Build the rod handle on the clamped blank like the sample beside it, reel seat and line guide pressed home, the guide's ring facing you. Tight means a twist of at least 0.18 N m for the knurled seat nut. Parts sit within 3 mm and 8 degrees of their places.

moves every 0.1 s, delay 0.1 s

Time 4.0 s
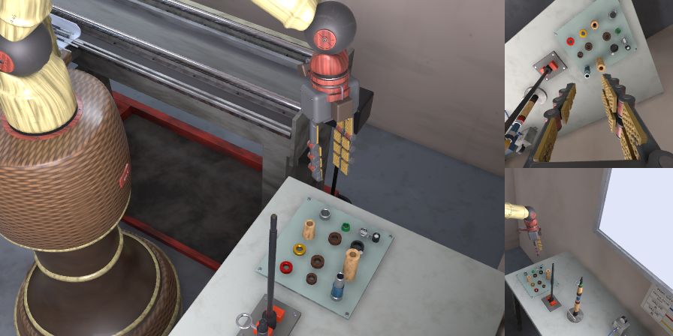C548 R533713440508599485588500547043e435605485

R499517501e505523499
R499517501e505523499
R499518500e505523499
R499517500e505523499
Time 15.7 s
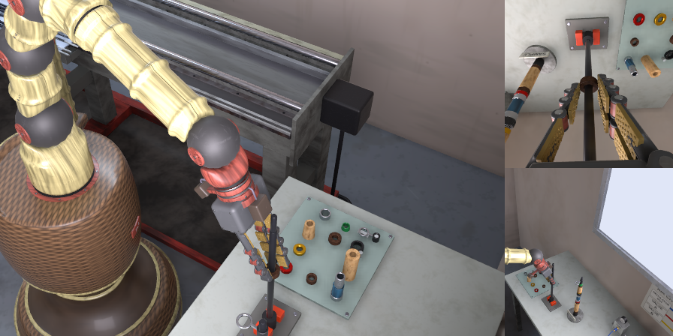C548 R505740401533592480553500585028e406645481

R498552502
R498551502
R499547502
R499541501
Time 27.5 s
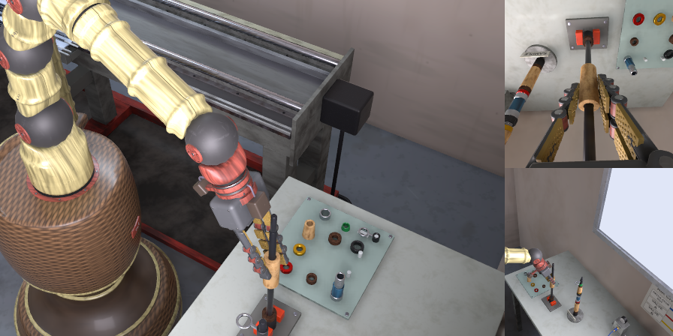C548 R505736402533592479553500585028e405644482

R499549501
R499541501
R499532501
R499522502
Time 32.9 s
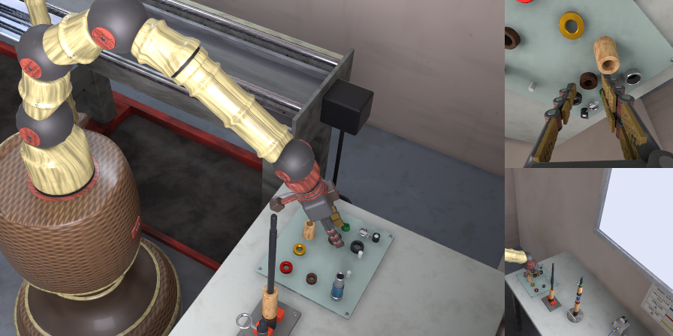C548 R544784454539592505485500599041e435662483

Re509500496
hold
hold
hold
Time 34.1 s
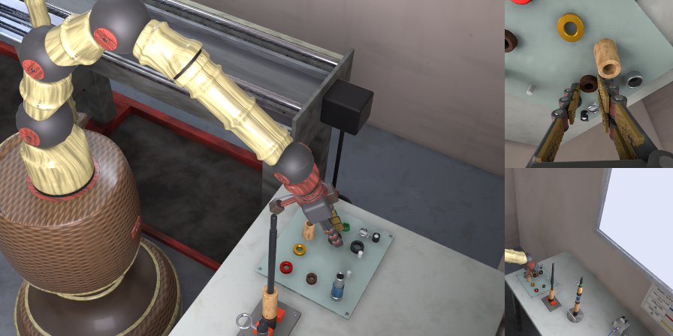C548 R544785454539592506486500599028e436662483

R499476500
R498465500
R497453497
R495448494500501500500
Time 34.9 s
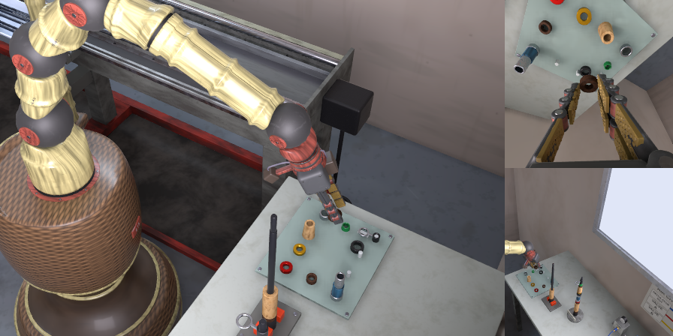C548 R540755449539592502495500600028e425652486

R483447476500513500500
R482447476500512501500
R482448476500512501500
R482448476500513500500
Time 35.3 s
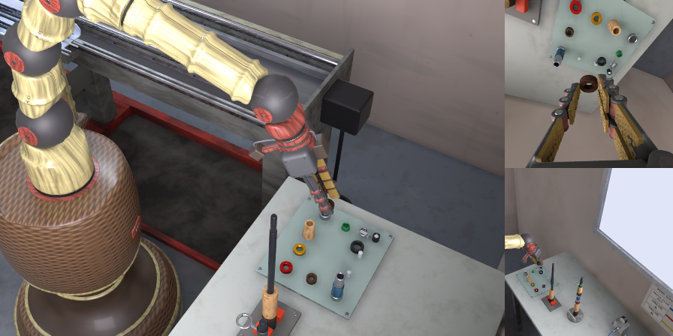C548 R533734439539592495512500599028e415646488

R482447476500513500500
R482447477500512500500
R483447476500512501500
R483449476499513501500
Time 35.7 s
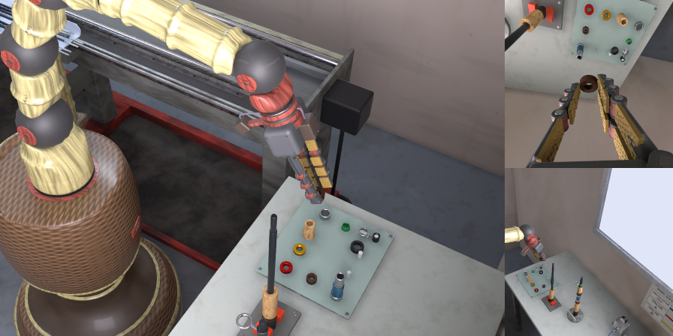C548 R526713429538592489530499596028e409643489

R484455479499515500500
R485461481500515500500
R484463479500512500500
R481465474500508500500
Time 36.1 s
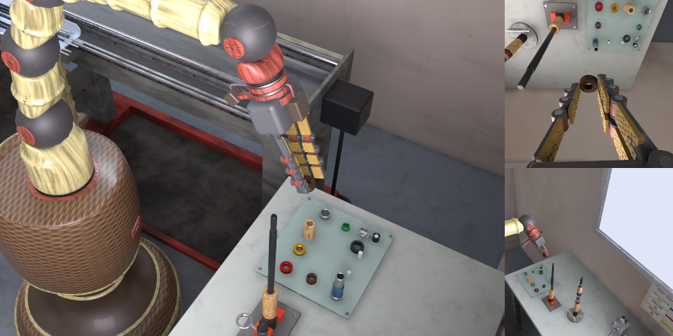C548 R519693419534592481550500587028e407641488

R477470469
R475477467
R477485470
R481493476
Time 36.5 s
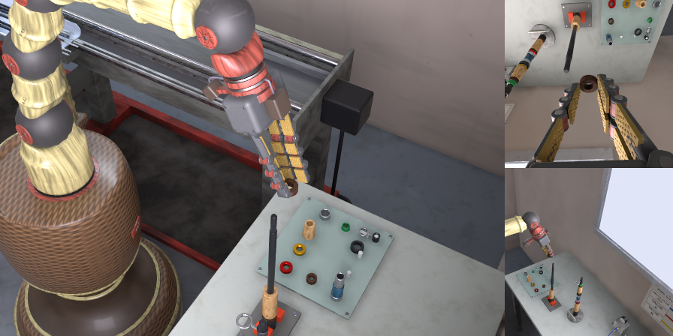C548 R511684407534592480552499585028e406641485

R488496484
R492497491
R496498497
R498498500499501500500
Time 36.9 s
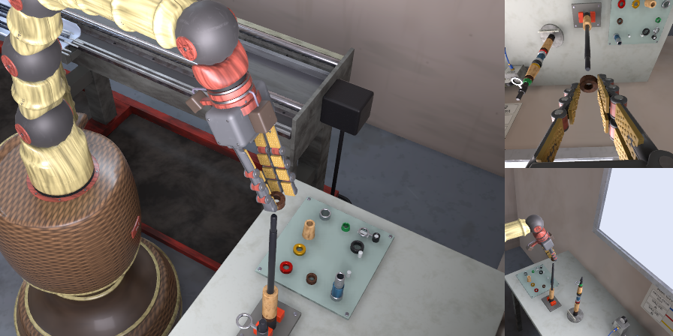C548 R506683401534592480552499585028e405642482

hold
R499498502
hold
hold
R499498502
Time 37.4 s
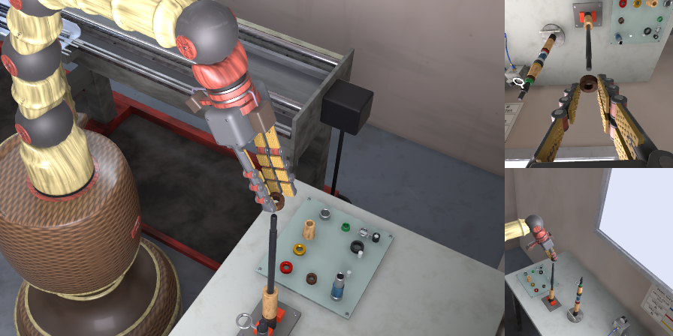C548 R506683401533592479553500585028e405641482

R499498503
hold
hold
hold
R499503501
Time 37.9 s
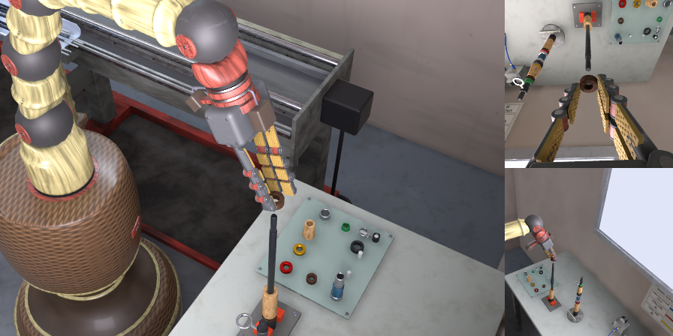C548 R506683401533592479553500585028e405641482

R499508501
R498515501
R498519502
R499522502
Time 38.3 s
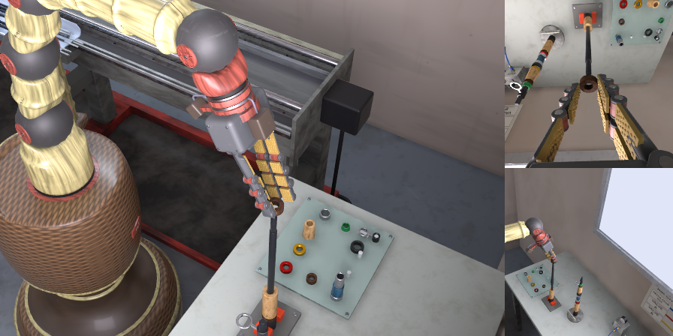C548 R506690401533592479553500585028e404641483

R499520501
R499520501
R499521501
R499521502
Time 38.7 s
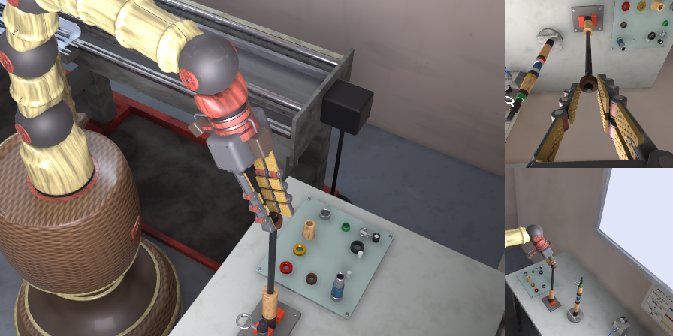C548 R506698401533592479553500585028e403641484

R499523502
R499528502
R499536501
R499545501500499500500
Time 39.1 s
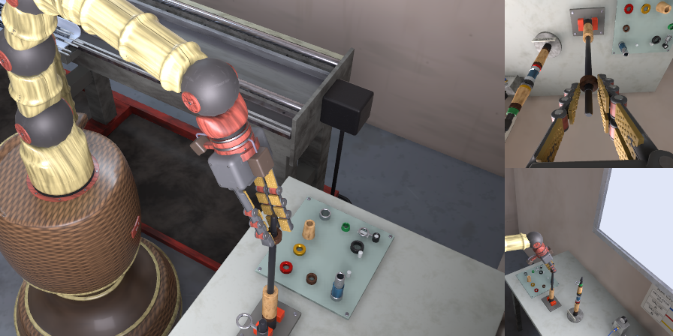C548 R506712401533592479553500585028e403642484

R498549501
R498551501
R498551502
R499546502
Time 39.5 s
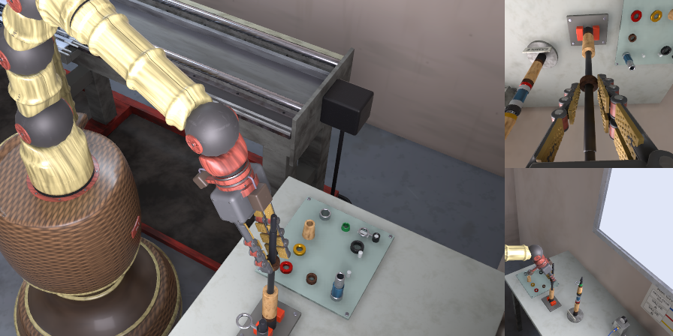C548 R505730401534592480552500585028e404643483

R499540501
R499531501
R499524501
R499515502
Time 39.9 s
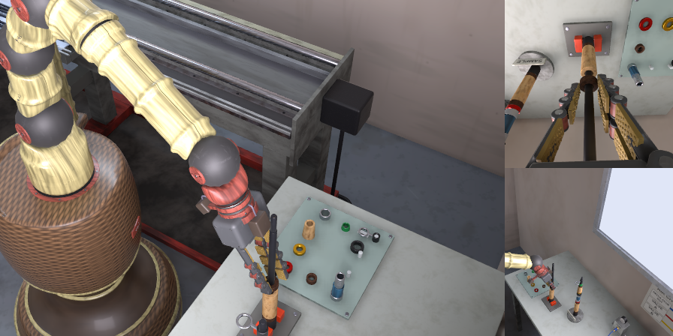C548 R505747401533592480552500585028e407646480

R499508502500500500513
R499503501
R499501501
R499500501
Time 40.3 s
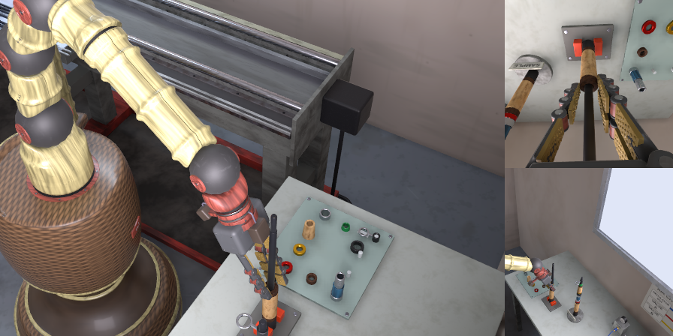C548 R505751401533592479552500585028e408647479

hold
hold
hold
hold
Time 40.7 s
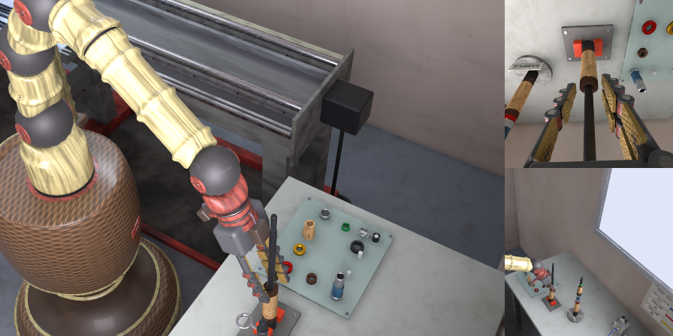C548 R505751401533592480552500585041e409647479

hold
R496498503
R491499506
R483501512
R479504517
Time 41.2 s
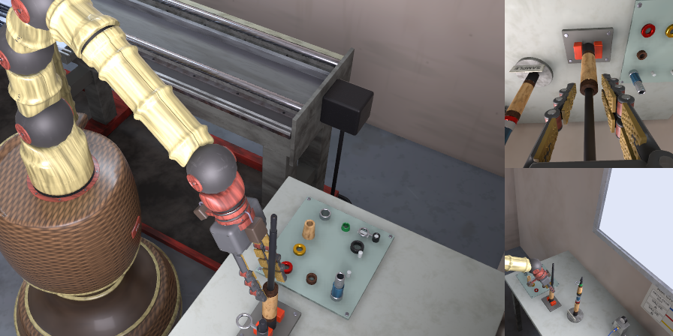C548 R502752403533592480552500585041e406646481

R486511524501500502500
R499521531503500505500
R515530534505500508500
R525533533505500509500
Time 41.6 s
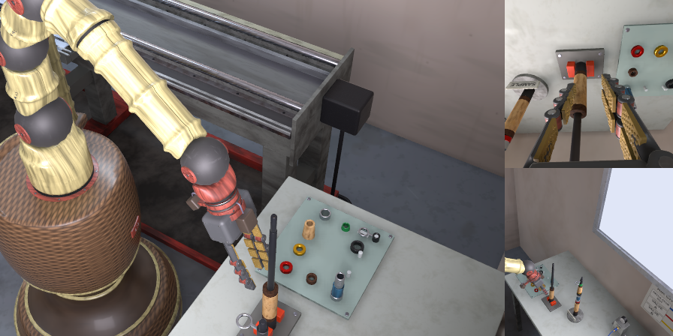C548 R501760415528594483553500585041e407646483

R527532531506500509500
R525529530506500509500
R521526529504500506500
R517525527502500503500
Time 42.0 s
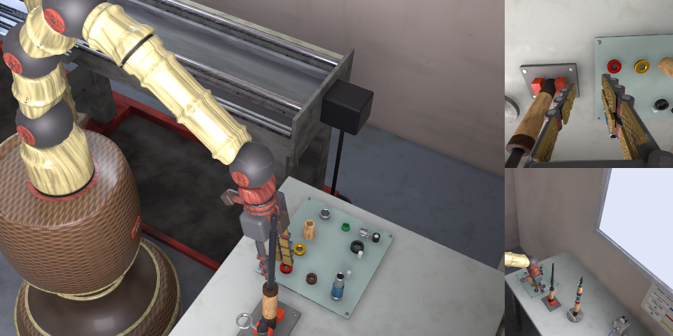C548 R511771426516598489553500585041e419651480

R512521523
R509516518501500500500
R505511512
R502507508
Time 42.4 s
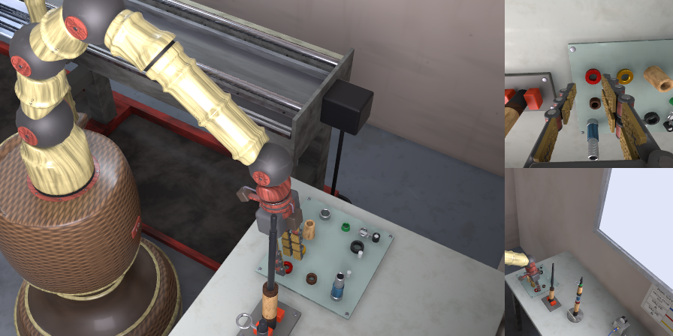C548 R516780434514599491553501585041e426655481

hold
R499499501
Re504498498
hold
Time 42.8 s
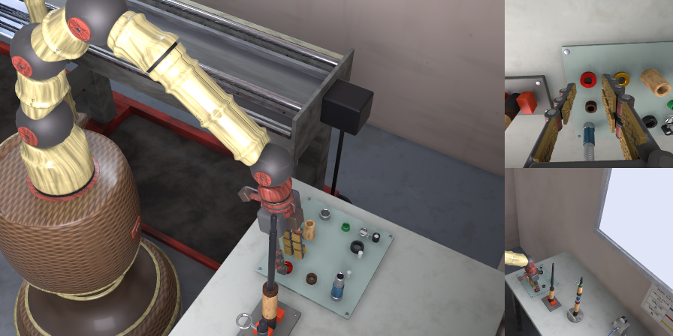C548 R516782435514599491553500585041e427656481

hold
R499500500
R499503500
R499507500
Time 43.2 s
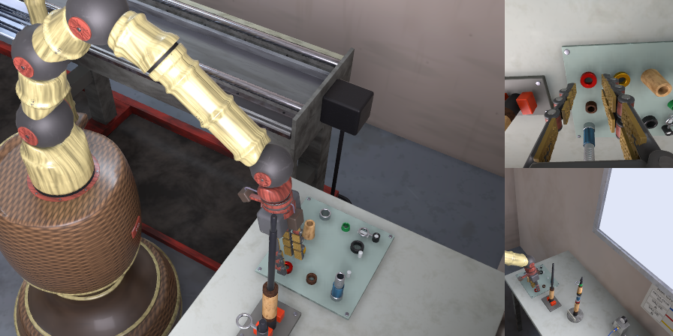C548 R516782435514599491553500585041e428656481

R500509500500500500480
R500507501
R500504501
hold
